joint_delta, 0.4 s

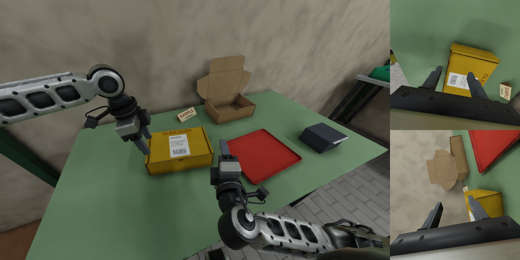R joints 6 35 -63 139 -61 -89 -21, 372 -160 922, 97 -23 -12, -12 -1 -99, 60. L joints 92 33 -89 101 96 -83 -24, 440 75 943, 0 -18 -98, 100 -1 1, 60. Torso joints 373. Base. Head -12 41. Camera 122 -17 1254, 74 -16 -66, -21 -98 0

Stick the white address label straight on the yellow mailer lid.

R476631544552558553566500 L520593510543530474453500 T497 B500500500 E499500
